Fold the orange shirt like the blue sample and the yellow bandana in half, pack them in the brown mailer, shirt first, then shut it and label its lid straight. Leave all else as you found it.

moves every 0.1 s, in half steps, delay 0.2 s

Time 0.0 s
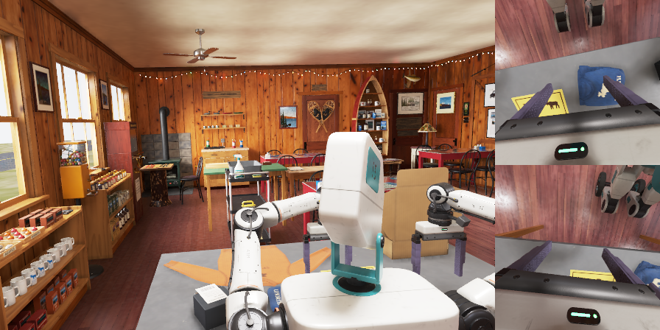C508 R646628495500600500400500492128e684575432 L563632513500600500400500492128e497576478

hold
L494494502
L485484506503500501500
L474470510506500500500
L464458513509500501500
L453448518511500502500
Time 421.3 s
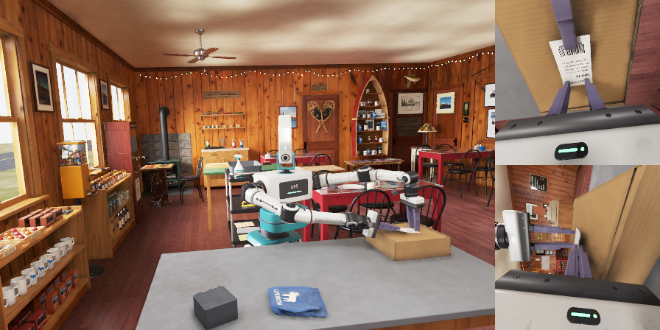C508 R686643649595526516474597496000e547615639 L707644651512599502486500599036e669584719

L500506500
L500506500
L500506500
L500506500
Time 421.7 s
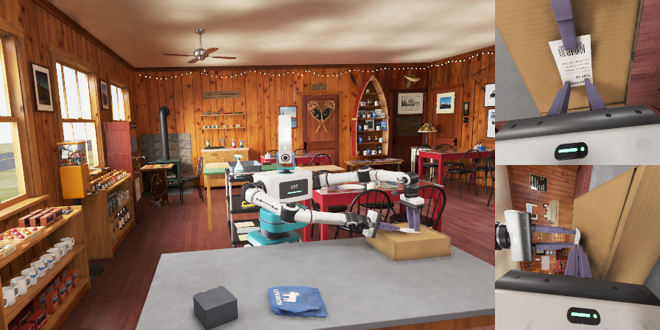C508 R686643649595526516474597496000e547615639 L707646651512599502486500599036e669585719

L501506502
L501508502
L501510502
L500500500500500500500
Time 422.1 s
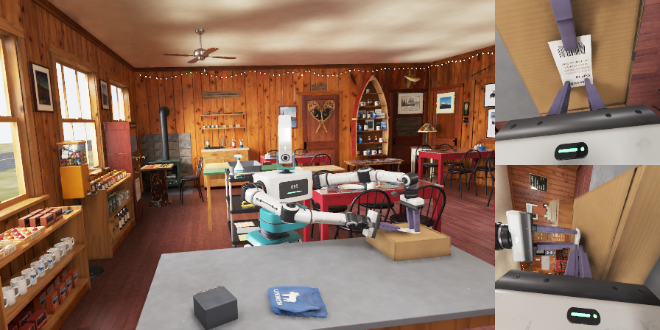C508 R686643649595526516474597496000e547615639 L707646651512599501486500599036e669585719

hold
hold
hold
hold
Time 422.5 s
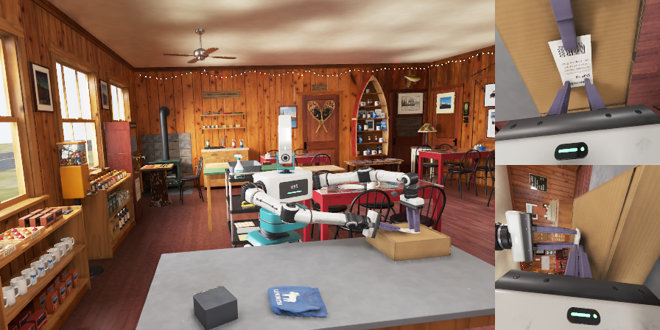C508 R686643649595526516474597496000e547615639 L707646651512599501486501599036e670585720

hold
hold
L501504502
L503506501
L503508501
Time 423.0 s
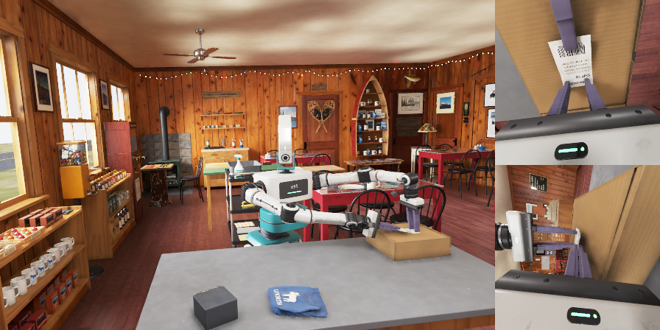C508 R686643649595526516474597496000e547615639 L707646651512599501486501599036e669585720

hold
L503510501
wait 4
R500498500500500500512
R500494500
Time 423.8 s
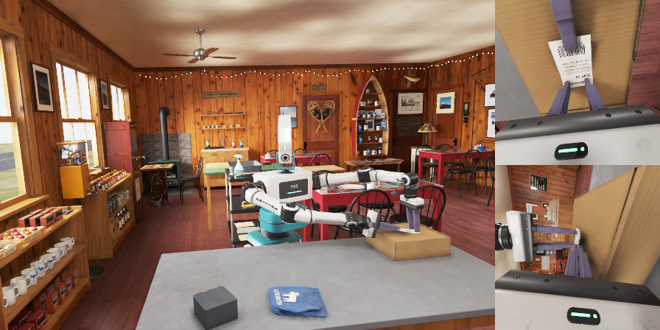C508 R686643649595526516474597496000e547615640 L707646651512599501486501599036e670585720

hold
hold
hold
hold
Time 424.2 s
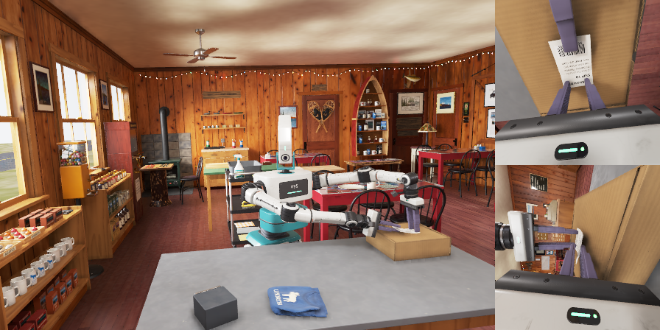C508 R686642649595526516474597496012e547614639 L707646651512599500486501599036e670585720

hold
hold
R504502499
hold
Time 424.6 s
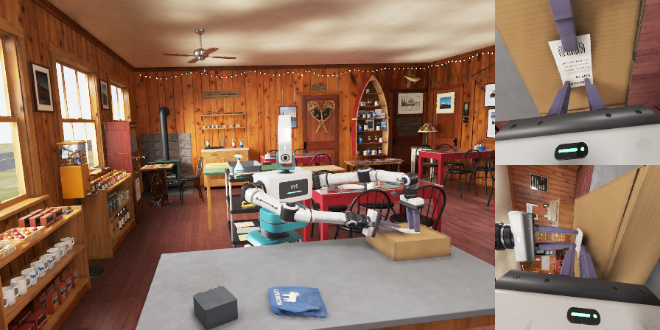C508 R686642649595526516474597496012e547614639 L707646651512599501486501599036e670585720

R502502499
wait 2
R492500497
R481500496
R470498494
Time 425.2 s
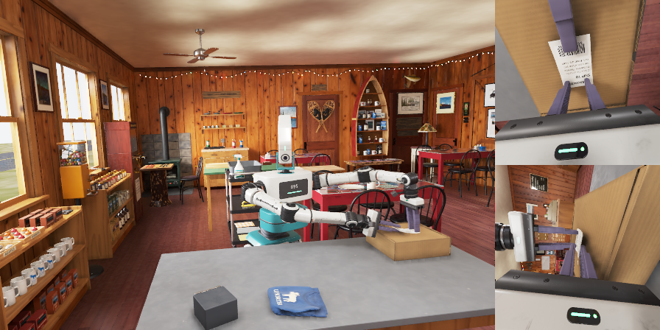C508 R686642649595526516474597496012e548614639 L707646651512599501486501599036e670585720

R462498495
R461492493
R461490493
R461488493
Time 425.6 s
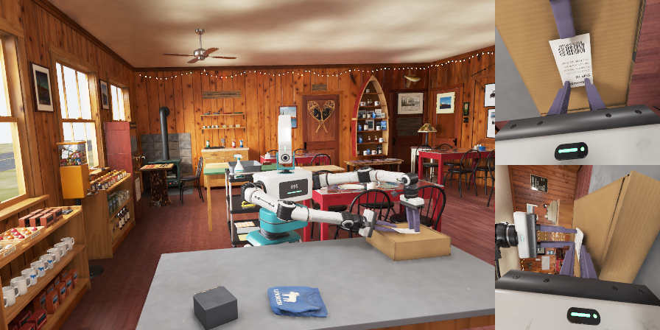C508 R680641647595526515475597496012e542610634 L707646651512599501486501599036e670585720

R461488493 L503512501
R461488493
R461488493 L503510501
R463486493
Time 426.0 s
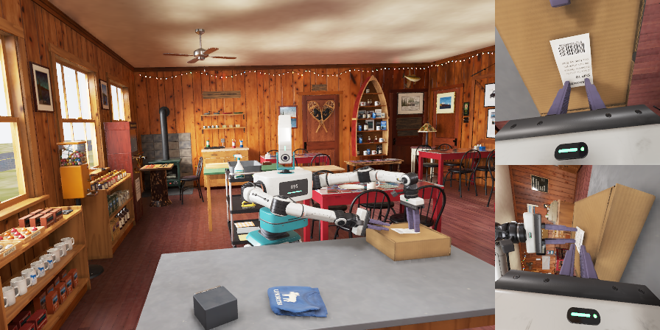C508 R671638646595526515475597496012e534602629 L707646651512599500486501599036e670585720

R464488495 L503512501
R470492494
R479494495 L503510501
R490498497
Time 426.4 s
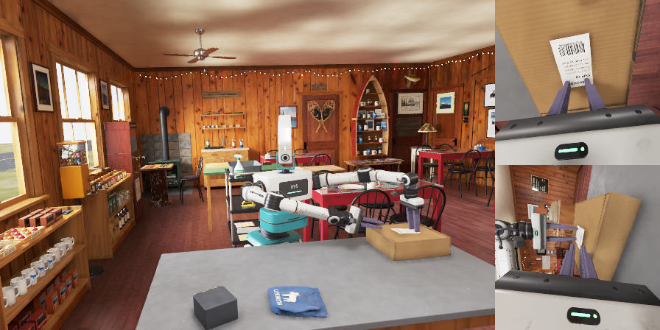C508 R662635645595526515474597496012e527595625 L707646651512599500486501599036e670585720

L503512501
hold
L503510501
L502502499500500500500
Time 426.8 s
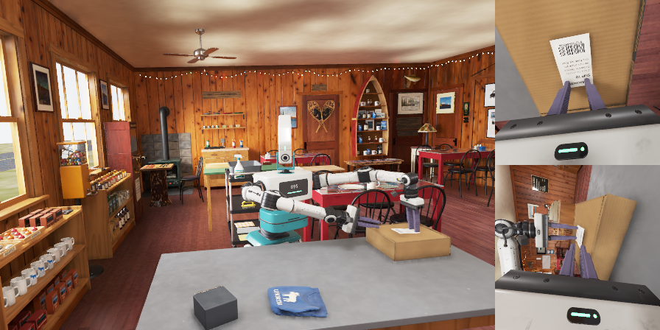C508 R659634644595526516474597496012e524594624 L707646651512599500486501599036e670585720

L500500500
L500498500502498499500
L491492499503498501500
L482488498501500504500
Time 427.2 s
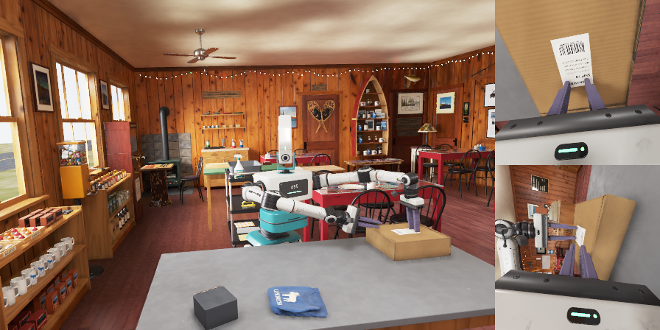C508 R659635644595526516474597496012e524594624 L707646651512599501486501599036e670585720

L477492496499500509500
L473498495498500511500
R500500500 L473504495500500511500
L476510498501498508500
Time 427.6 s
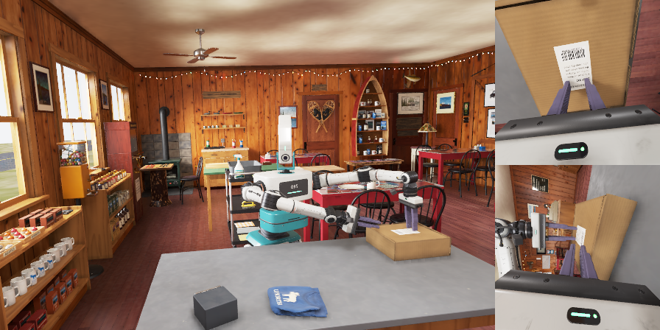C508 R659634644595526516474597496012e524594624 L703644651507600501485500599036e669585719

L485514499
L494512500
L500508500
hold
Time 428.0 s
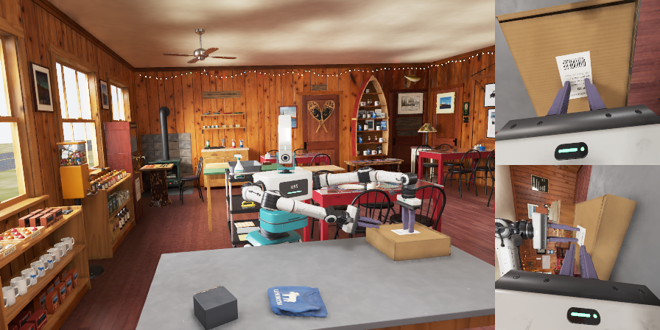C508 R659634644595526516474597496012e524594624 L699646650503600501485499599036e669586719

L500506500
hold
hold
L500508500
hold
hold
L500510500
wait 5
L500500500
L497498499
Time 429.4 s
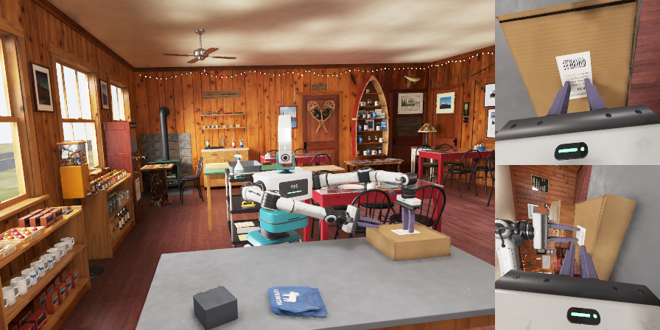C508 R659634644595526516474597496012e524594624 L699646650503600501485500599035e670586719

L491492499
L484486497500502500500
L482488498
L476498498499500503500
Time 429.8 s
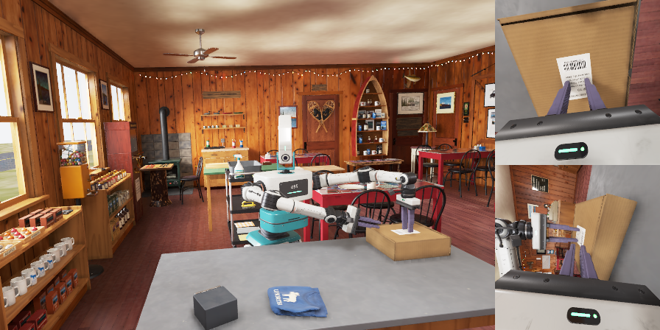C508 R659634644595526516474597496012e524594624 L698645650503600501485499599036e669585719

L475506497499500503500
L480510497
L489512498
L496512500
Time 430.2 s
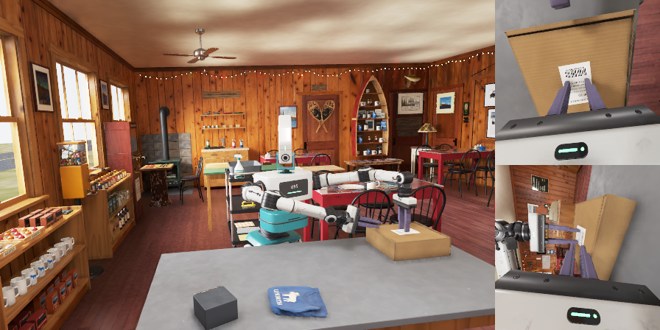C508 R659634644595526516474597496012e524594624 L693645650502600501486500599036e670585721

L498508501
L500506500
hold
hold
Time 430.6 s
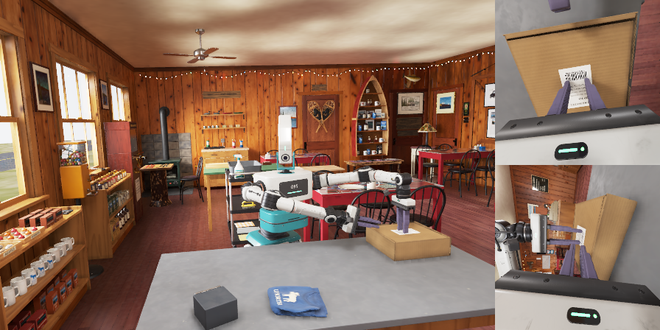C508 R659634644595526516474597496012e524594624 L692646649502600500485500599035e671585721

hold
L500508500
hold
hold
L500510500
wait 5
L500500500
L497498499
L491492499
L487486499
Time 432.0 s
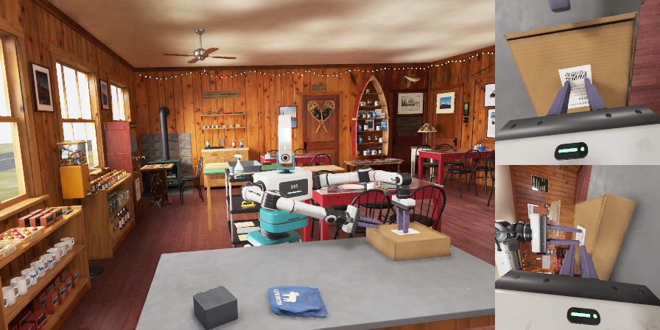C508 R659635644595526516474597496012e524594624 L692646649501600500485500599036e671585721

L480488499
L476498498502502499500
L478504498
L480510497
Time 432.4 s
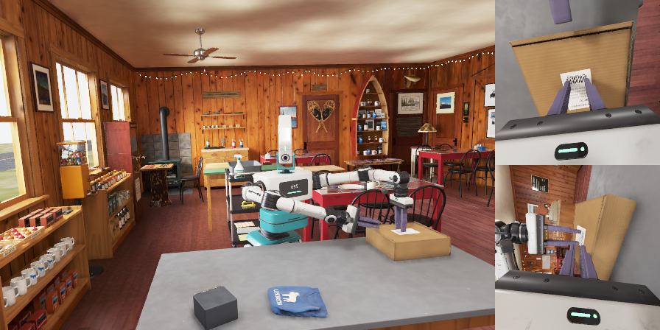C508 R659634644595526516474597496012e524594624 L688644649502600501486500599036e670584721

L487514499
L496512500
L500508500
L500506500
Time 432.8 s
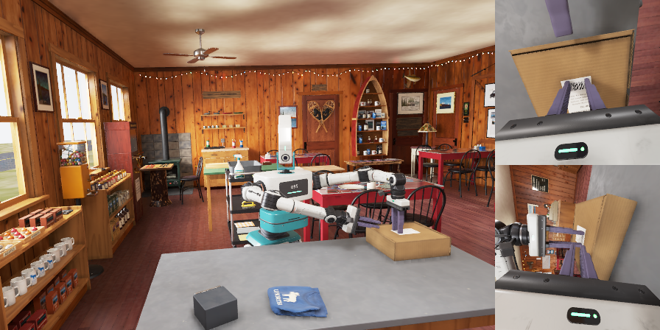C508 R659634644595526516474597496012e524594624 L684646649502600501486499599036e671585722

hold
hold
hold
L500508500
L500510500
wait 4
L500512500
hold
hold
L500492500
L503482501
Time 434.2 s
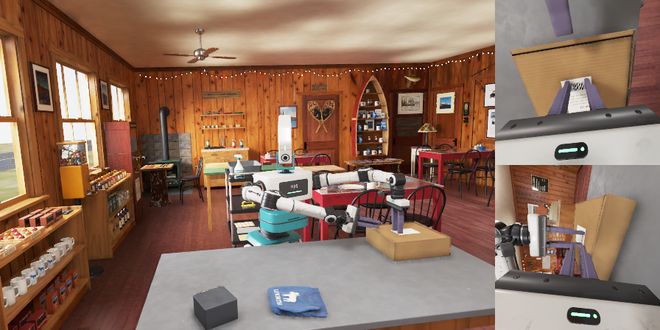C508 R659634644595526516474597496012e524594624 L684647649502600500486500599035e671585722

L507462506500498500500
L510448515497498497500
L517444521494500496500
L519448527494500496500
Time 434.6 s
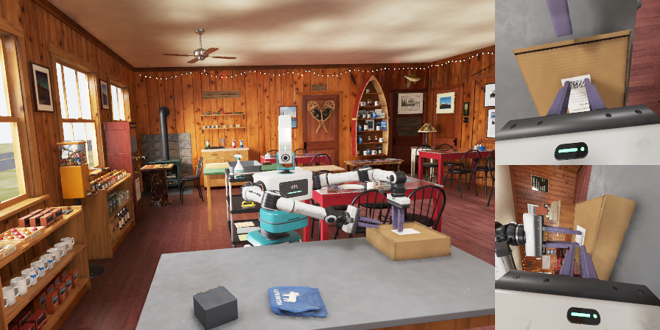C508 R659635644595526516474597496012e524594624 L685642649502600501486499599036e670583722

L521450528494500496500
L521450528493500494500
L521450528495500493500
L521448528496500495500
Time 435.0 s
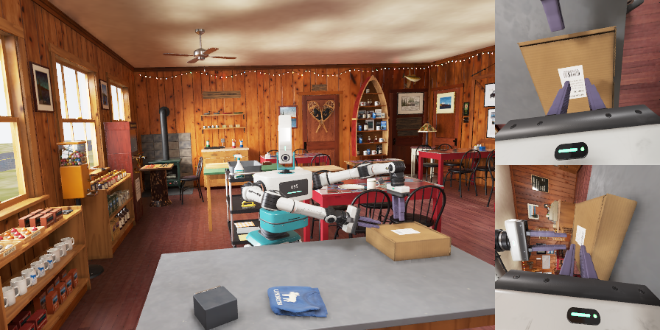C508 R659634644595526516474597496012e524594624 L689630655505600496486505599036e673579730

L521448528494500496500
L520452529494502496500
L517462523496502495500
L513472517497500497500
